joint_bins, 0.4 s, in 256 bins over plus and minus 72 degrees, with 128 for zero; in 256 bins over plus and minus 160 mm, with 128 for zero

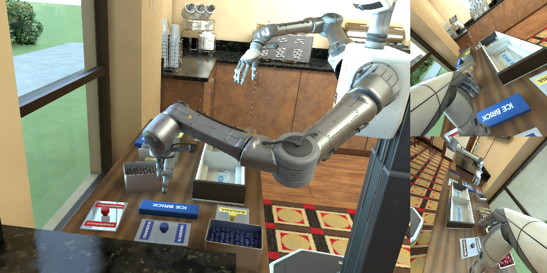R joints 49 108 -48 124 127 -49 -37, 480 -403 304, 0 0 -100, 50 87 0, 104, tips 9 -10 133, 25 112 135, 7 113 135, -11 113 131. L joints 41 57 -31 84 98 -76 -55, 657 361 120, -1 -1 -100, -24 97 -1, 73, tips 11 -6 134, 25 -96 135, 6 -95 135, -11 -97 131. Torso joints 723. Base. Camera 399 1302 660, 15 -92 -37, -98 -18 7

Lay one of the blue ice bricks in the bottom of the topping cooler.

128 128 128 128 128 128 128 255 128 128 128 128 128 128 128 128 128 128 128 128 131 123 126 116 130 122 110 180 128 128 128 128 128 128 128 128 128 128 128 128 128 128 128 128
